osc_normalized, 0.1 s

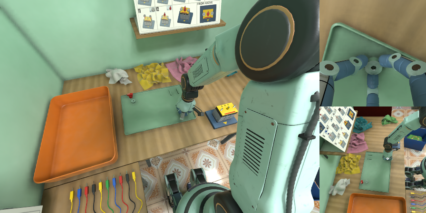R 381 5 21, -1 0 -100, -1 100 0, 19, tips 0 -16 147, 15 9 147, -16 10 146. Base. Camera 47 197 633, 55 -10 -83, -18 -98 0

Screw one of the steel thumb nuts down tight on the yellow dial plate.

[-0.004, -0.005, 0.051, 0.000, 0.000, 0.000, 0.94, 0.000, 0.000, 0.000, 0.000, 0.000, 0.000, 0.000, 0.000, 0.000, 0.000, 0.000, 0.000]
